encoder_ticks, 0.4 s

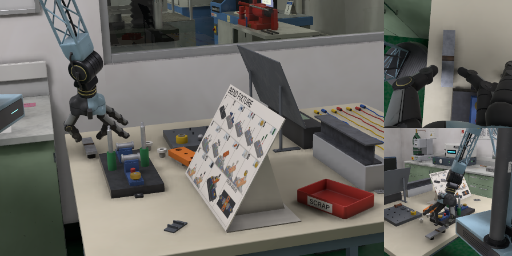R joints 18 26 32 142 30 23 -38, 406 188 75, -16 40 -90, 93 38 0, 46, tips 0 -36 176, 30 125 156, 0 33 178, -30 119 162. Torso joints 473. Base. Camera 1009 -1709 642, -13 95 -27, 99 12 -4
2252,2348,2417,3659,2385,2310,1614,46,0,-36,176,30,125,156,0,33,178,-30,119,162,473,0,0,2048

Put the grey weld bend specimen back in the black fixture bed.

2234,2409,2419,3662,2386,2247,1605,42,0,-33,176,30,125,157,0,30,178,-30,124,156,473,0,0,2048
